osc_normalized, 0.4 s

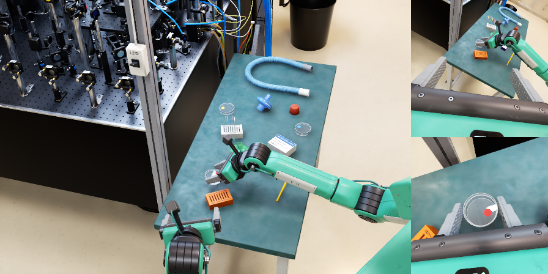R 840 -101 27, 70 27 -66, 37 -93 1, 59. L 558 214 316, 65 -62 -44, -64 -76 13, 110. Base. Camera -122 713 1332, 57 -47 -67, -67 -74 -5

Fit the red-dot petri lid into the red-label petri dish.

[0.001, 0.002, -0.029, 0.000, 0.000, 0.000, -0.02, 0.000, 0.000, 0.000, 0.000, 0.000, 0.000, -1.00, 0.000, 0.000, 0.000]
